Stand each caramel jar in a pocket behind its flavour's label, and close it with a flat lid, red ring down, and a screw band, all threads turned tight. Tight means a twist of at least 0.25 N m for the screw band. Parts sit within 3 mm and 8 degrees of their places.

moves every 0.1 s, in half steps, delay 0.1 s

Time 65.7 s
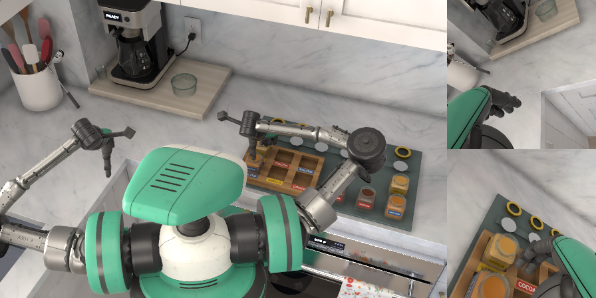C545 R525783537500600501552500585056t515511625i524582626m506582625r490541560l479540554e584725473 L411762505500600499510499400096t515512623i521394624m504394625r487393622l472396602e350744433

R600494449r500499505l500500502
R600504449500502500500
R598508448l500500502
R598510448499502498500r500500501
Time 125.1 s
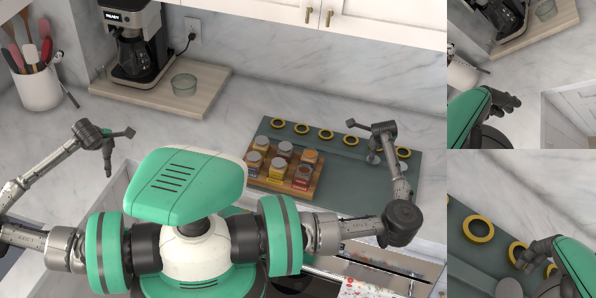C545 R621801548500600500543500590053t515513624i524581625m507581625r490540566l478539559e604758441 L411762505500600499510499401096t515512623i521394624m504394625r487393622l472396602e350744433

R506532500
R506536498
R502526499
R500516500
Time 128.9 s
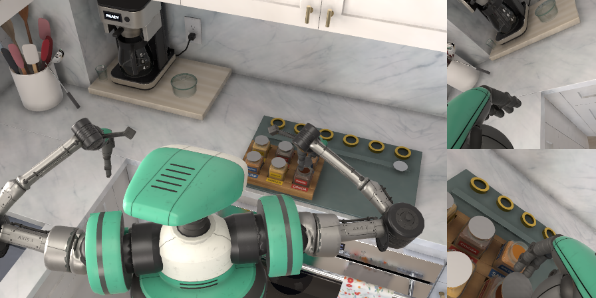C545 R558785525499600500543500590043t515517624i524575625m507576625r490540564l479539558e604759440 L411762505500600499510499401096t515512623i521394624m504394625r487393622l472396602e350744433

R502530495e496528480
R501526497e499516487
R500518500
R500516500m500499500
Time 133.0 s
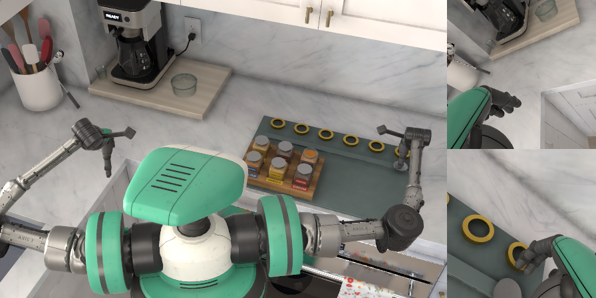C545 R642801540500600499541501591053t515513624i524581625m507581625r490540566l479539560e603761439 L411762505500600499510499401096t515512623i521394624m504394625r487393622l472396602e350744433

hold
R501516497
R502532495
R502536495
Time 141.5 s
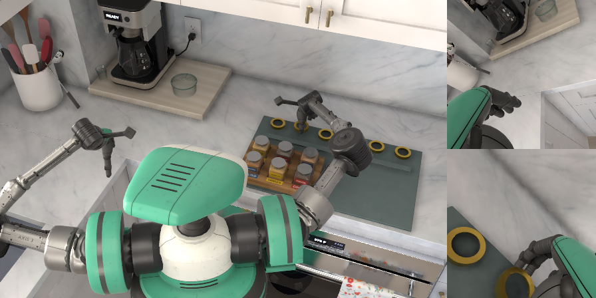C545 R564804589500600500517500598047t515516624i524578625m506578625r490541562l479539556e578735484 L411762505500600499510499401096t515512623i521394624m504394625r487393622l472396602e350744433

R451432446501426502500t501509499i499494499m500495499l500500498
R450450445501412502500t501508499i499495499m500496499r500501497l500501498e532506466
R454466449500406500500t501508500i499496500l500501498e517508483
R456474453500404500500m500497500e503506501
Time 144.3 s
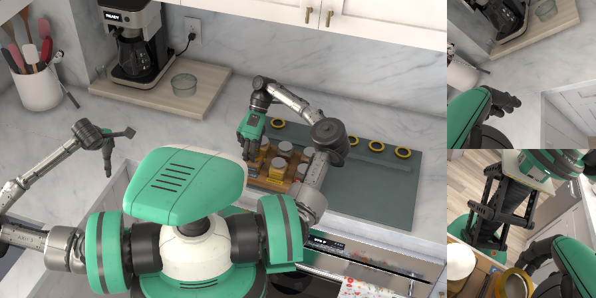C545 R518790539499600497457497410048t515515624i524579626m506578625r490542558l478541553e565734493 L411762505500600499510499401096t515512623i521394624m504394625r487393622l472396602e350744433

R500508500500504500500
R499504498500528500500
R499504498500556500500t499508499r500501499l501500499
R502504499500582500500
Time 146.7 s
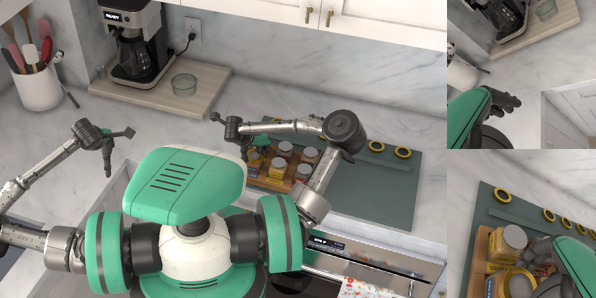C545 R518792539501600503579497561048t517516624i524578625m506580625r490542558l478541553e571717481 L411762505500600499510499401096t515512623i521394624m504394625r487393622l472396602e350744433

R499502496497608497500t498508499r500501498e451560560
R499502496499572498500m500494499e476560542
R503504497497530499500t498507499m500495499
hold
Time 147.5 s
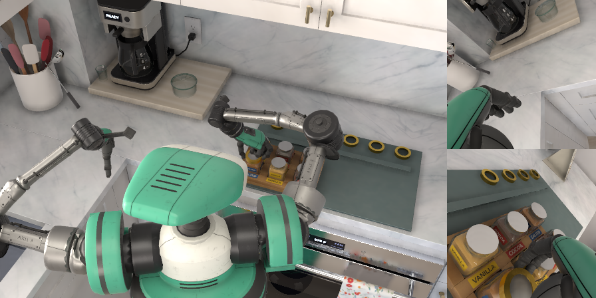C545 R518792539503600500600497503048t516516624i524577625m507579625r490543556l478541552e560727493 L411762505500600499510499401096t515512623i521394624m504394625r487393622l472396602e350744433

Rt500498500i500501500m500501500
R501500497501498502500t499498500i500502500m500502500
R504498499500498504500t500497500i500502500m500502500e506492493
R506496500500498506500t500495500i500505500m500504500r500500501l500500501e511488489
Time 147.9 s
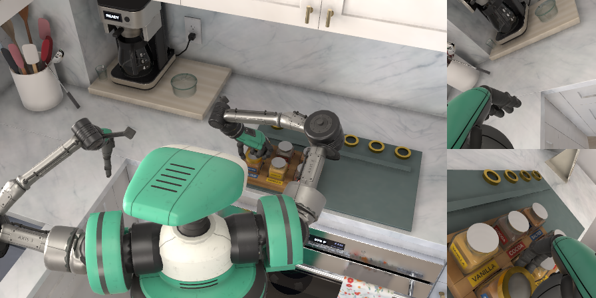C545 R518792539502600500600497506052t516513624i524580625m507581625r490543556l478541552e561727492 L411762505500600499510499401096t515512623i521394624m504394625r487393622l472396602e350744433

Rt499496500i499505500r500499502e508492493
Ri500504500r500498506l501498505
Ri500501500r500499504l501499504
Rl500499502
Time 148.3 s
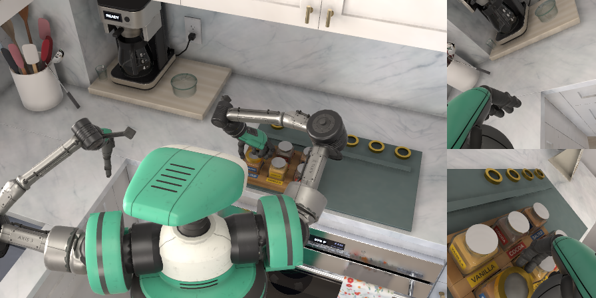C545 R518792538500600500600500506061t516509624i524585625m507584625r490541560l478540555e562726491 L411762505500600499510499401096t515512623i521394624m504394625r487393622l472396602e350744433

R500500500500498500500r500500502l500500502
R500498500500482500500e503482490
R501498502500462500500r500500502e510472481
R500498500500432500500r500500502l500500502
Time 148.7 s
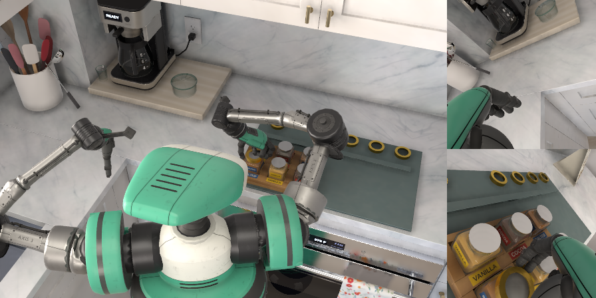C545 R518792539500600500599500515061t516509624i524585625m507585625r490541563l478540557e562724491 L411762505500600499510499401096t515512623i521394624m504394625r487393622l472396602e350744433

R500500500501404502500r500500502
R499498498501390502500l501500501
R499498498501388502500r500499501l501500501
R499498498503388501500r500499501e587540433
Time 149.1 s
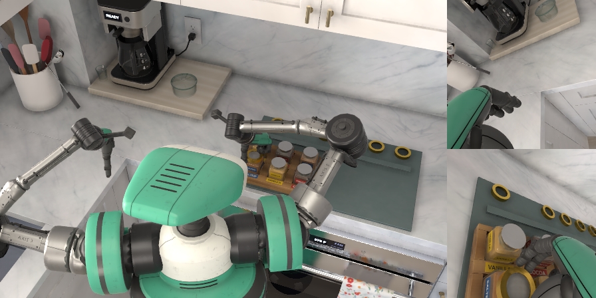C545 R518792539500600500568500574061t516509624i524585625m507585625r490541565l479540559e573722482 L411762505500600499510499400096t515512623i521394624m504394625r487393622l472396602e350744433

R497498499503388501500
R497498499503390501500
R498496501501390504500
R501498502501396504500
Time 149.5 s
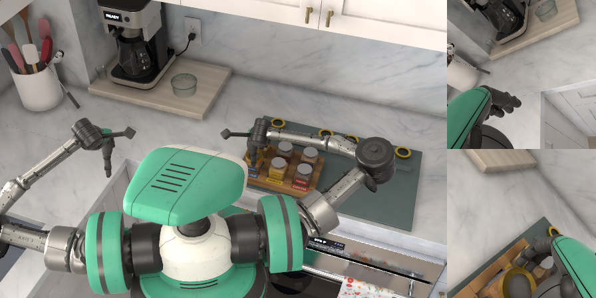C545 R518792539501600499494501600061t516509624i524585625m507585625r490540566l479540560e589730469 L411762505500600499510499401096t515512623i521394624m504394625r487393622l472396602e350744433

R501498504503404503500e527540470
R501498504503408503500
R503498501501410502500
R503498503501410502500
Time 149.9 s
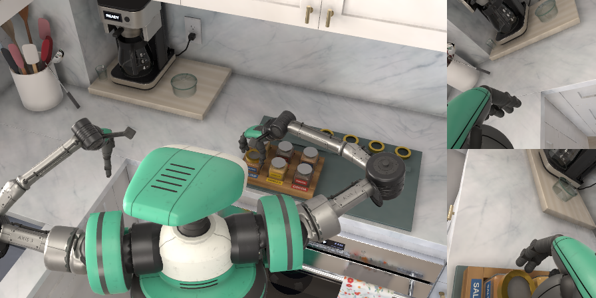C545 R518792539501600500431501572061t516509624i524585625m507585625r490540566l479540560e595738463 L411762505500600499510499401096t515512623i521394624m504394625r487393622l472396602e350744433

R501500502499406503500
R501502502499400503500e464486555
R500500500498394501500
R501498502500390500500
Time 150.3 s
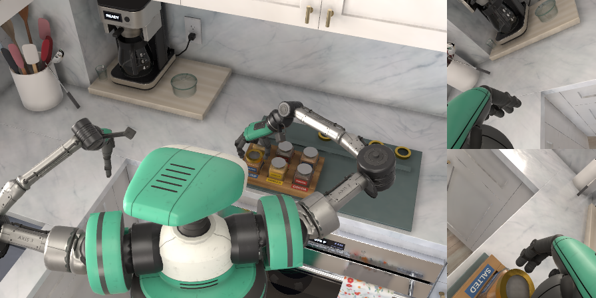C545 R518792539501600500401501510061t516509624i524585625m507585625r490540566l479540560e591737469 L411762505500600499510499401096t515512623i521394624m504394625r487393622l472396602e350744433

R498500501498388501500e428486578
R499500498498388501500
R499498498500388500500
R499502498498392501500t499503500i500497500m500498500
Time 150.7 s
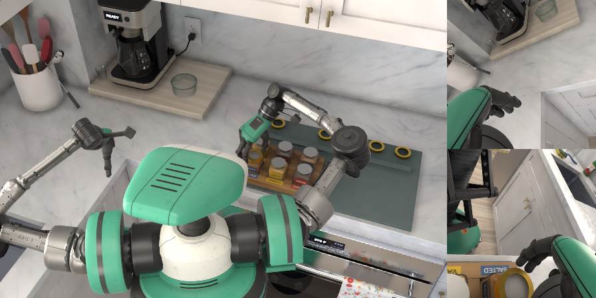C545 R518791539500600501424500435061t516509624i524585625m507585625r490540566l479540560e577734484 L411762505500600499510499401096t515512623i521394624m504394625r487393622l472396602e350744433

R500500500497428499500t499505500i500495500m500495500
R500502500499470498500t500505500i500495500
R502500499499494498500t500505500i500495500m500495500
R501500497i500498500m500498500
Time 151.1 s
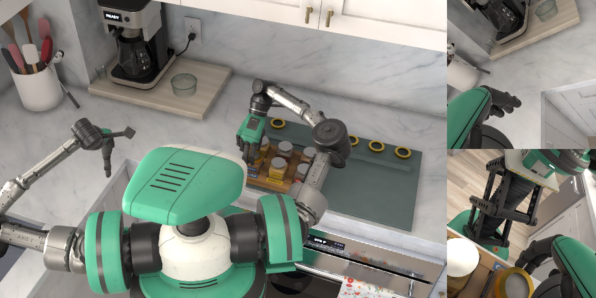C545 R518792539499600501457500410052t515513624i524580625m507580625r490540566l479540560e567735492 L411762505500600499510499401096t515512623i521394624m504394625r487393622l472396602e350744433

Rt501513499i499494500m499494499r500501498l500500498
R499500498500504500500t502524496i499489499m499490498r500500497
R500500500500524500500t502525495i499489498m500489497r500500497l501500497
R500498500500552500500t502522496i499489498r500500497
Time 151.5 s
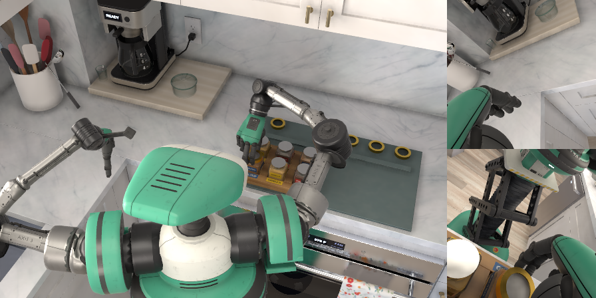C545 R518792539500600500455500411047t515516624i524578626m506578625r490540564l479540558e567735492 L411762505500600499510499401096t515512623i521394624m504394625r487393622l472396602e350744433

R499500498500580500500t502516497i499491498m500492498r500500497l501500498
R499500498500600500500t501513498i499493499m500494499r500500497l500500498
R499498498500610500500t501510499i499495500m500496500r500500497l500500498
R497498499500614500500t501509499i499497500m500497500l500500498
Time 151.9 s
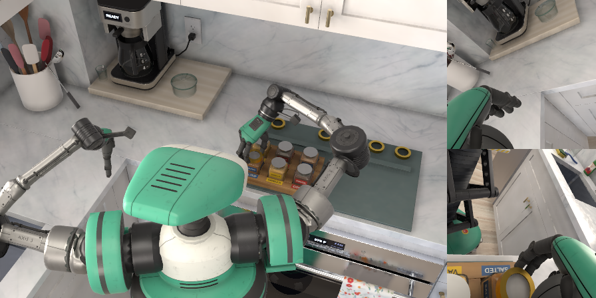C545 R518792539501600500412501452047t514515624i524577625m506577625r490540560l479540555e577734485 L411762505500600499510499400096t515512623i521394624m504394625r487393622l472396602e350744433

R497500499501614502500t502508500r500501498l500501498
R497500499501612502500t502507500
R497500499499602503500t502506500i500497500m500497500r499502499e533482437
R495500498499592503500i500498500m500498500r499501501
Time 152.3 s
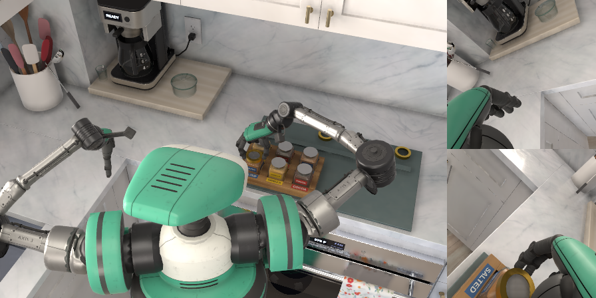C545 R518792539501600500405501530048t514514625i524577625m506577625r490541558l479541553e590733469 L411762505500600499510499401096t515512623i521394624m504394625r487393622l472396602e350744433

R495500498500584500500t503508499l500500501e501452465
R495500498500580500500m500498499
R497502497500578500500
R499504496497578499500
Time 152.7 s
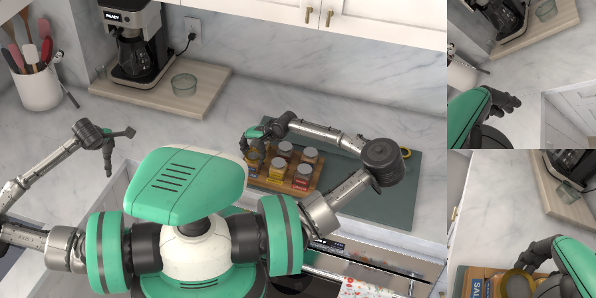C545 R518792539500600500439500580048t514514624i524577626m506578625r490542559l478541554e591724462 L411761505500600499510499401096t515512623i521394624m504394625r487393622l472396602e350744433

R499504498497580497500i499497500m500497500e465458516
R501504497499584496500t503509499i499496499m500495499r500500499l501500499e471476524
R504504499499592496500i499495499m500494499r500501498
R504504499499604496500l500501498e441474558
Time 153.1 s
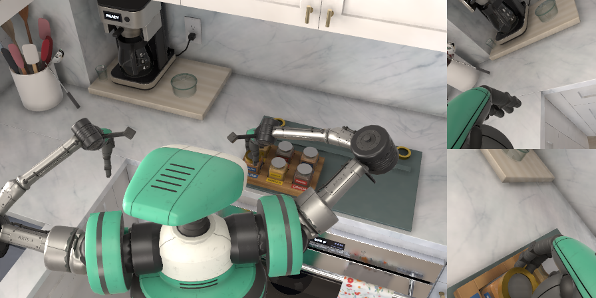C545 R518792539499600500494500600048t514516624i524578625m506579625r490542559l479541553e585715464 L411762505500600499510499401096t515512623i521394624m504394625r487393622l472396602e350744433

R502502499499612496500m500493499r500501498e446508575
R502502499499614496500i499494500e449532583
R504502499497614497500l500500499e445540582
R504502499497612497500t500509499e434528572
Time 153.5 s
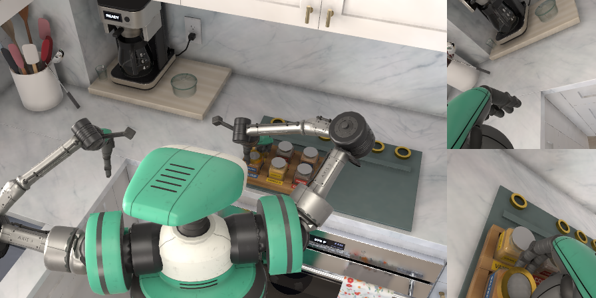C545 R518793539499600501567500575048t516516624i524578625m506579625r490543557l478542552e574715477 L411762505500600499510499401096t515512623i521394624m504394625r487393622l472396602e350744433

R501502497497604497500t500519497i499489499m500490498l501500500
R499502498497590497500t501530493i498485497m500485496e449526546
R501500497497570499500e476544537
R503502497497554499500t502528493e490550530
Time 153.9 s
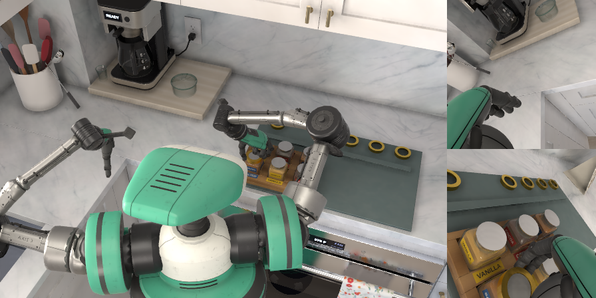C545 R518793539500600501599500514046t514516624i524577625m507578625r490543557l478542551e562720489 L411762505500600499510499401096t515512623i521394624m504394625r487393622l472396602e350744433

R503502497497542499500t505526494i498487498m499486497e496542521
R501500497499532498500t505525495i498489498m499488497e496536517
R500500496500520500500t507523495i498490498
Rt508521496i498491498m499489497r500501499l500500499
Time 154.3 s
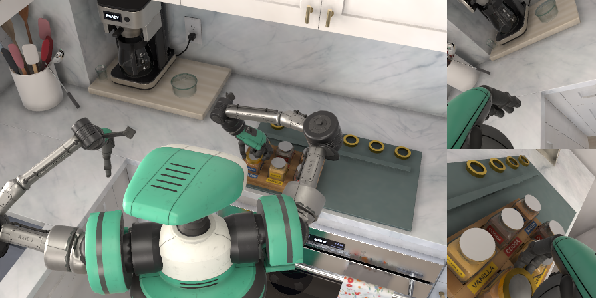C545 R518793539500600501599500487046t511516624i525576625m507578625r490543557l479542551e560729493 L411762505500600499510499401096t515512623i521394624m504394625r487393622l472396602e350744433

Rt509519497i497492499m499490498
hold
Rt508517498i498493499m500491498
R501500497499500498500t503508499i499496499m500496499
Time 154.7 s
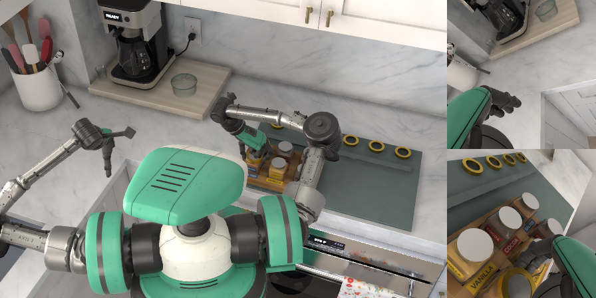C545 R518793539500600500599500486047t513516624i524577625m506578625r490543556l478542550e560730494 L411762505500600499510499401096t515512623i521394624m504394625r487393622l472396602e350744433

R502498499500496500500t498500500i501499500m500501500
R500498500500496500500t498499500i501500500m500502500
Rt498499500i501501500m500503500
Rt499499500i500502500m500503500
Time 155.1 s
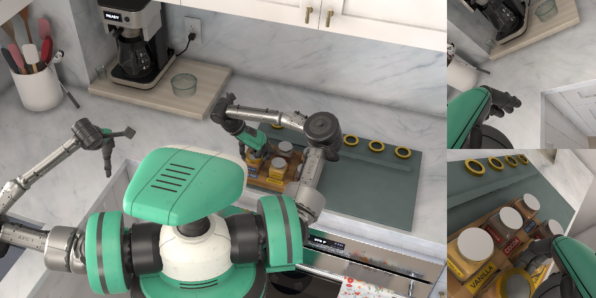C545 R518793539500600500599500488050t512513624i525578625m507579625r490543556l478542550e561729493 L411762505500600499510499401096t515512623i521394624m504394625r487393622l472396602e350744433

R501496497500498500500t499497500i500504500m500504500e499488496
R500496496500484500500t502494500i499506500m500505500r500500503l501498502e501478491
R499496498500466500500t503496500m500503500r500498506l500498505e503460481
R499498498500438500500t503498500i499503500r500496505l500499504e517458472
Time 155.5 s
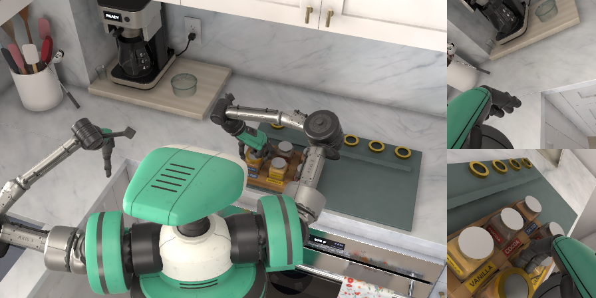C545 R518792538500600500600500496060t512509624i525583625m507584625r490543557l479540552e560727493 L411762505500600499510499401096t515512623i521394624m504394625r487393622l472396602e350744433

R499498498501412502500r500498505l500499506
R499500498501396502500t501501500r500501503
R500498500501392502500i500499500m500499500r500500504l501499504
R499498498502422499500t501505500i500495500m500495500
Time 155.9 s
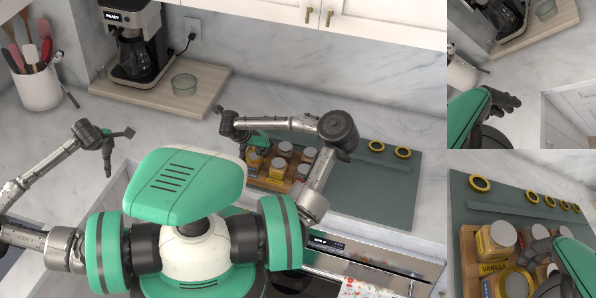C545 R518792539500600500583500556061t514508624i524585625m507584625r490541564l478539558e568721485 L411762505500600499510499401096t515512623i521394624m504394625r487393622l472396602e350744433

R499500498502464499500
R498502501t500505500i500495500m500495500
Rt500504500i499500500m500496500
Rt500504500i499498500m500498500
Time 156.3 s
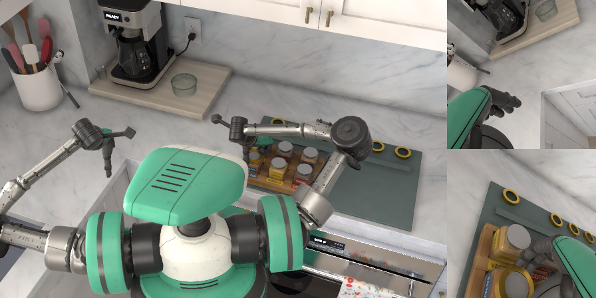C545 R519792539500600500566500575052t515514624i524581625m507580625r490540566l479538560e575722480 L411762505500600499510499401096t515512623i521394624m504394625r487393622l472396602e350744433

Rt501513498i499493499m500493498r500500498l500501498
R499500498500516500500t502526494i499486498m499487496r500500497l501500497
R500500500500536500500t502531491i499483497m499484495l501500497
R500500500498550501500t503530492r500500497l501500497
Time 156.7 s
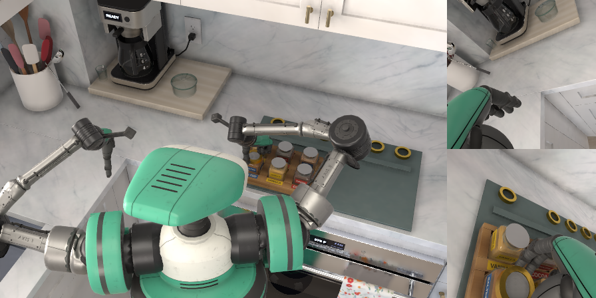C545 R519792539500600500571500570046t514518624i524580625m506578625r490540563l479539557e574722481 L411762505500600499510499401096t515512623i521394624m504394625r487393622l472396602e350744433

R500500500498554501500t505531492i498481497m500481495r500500497
R501498497499540498500t509529493i497483498m499482496l500500498
Rt513526494i497486498m499484497r500500497l500500498
R502500495500506500500t516522496i497489498m498487497l500500498
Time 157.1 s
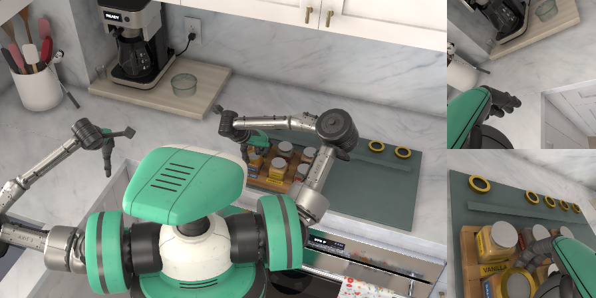C545 R518792539501600500589499546044t507518623i526577625m507578625r490540560l479539555e567720486 L411762506500600499510499401096t515512623i521394624m504394625r487393622l472396602e350744433

Rt515517498i497491499m500490498r500501497l500501498
Rt514512499i496493499m500493499
R498500501498518501500t511510499i496493499m500495499l500501499
R499500503498538501500t510509499i497493499r499501499l500501499e480510519
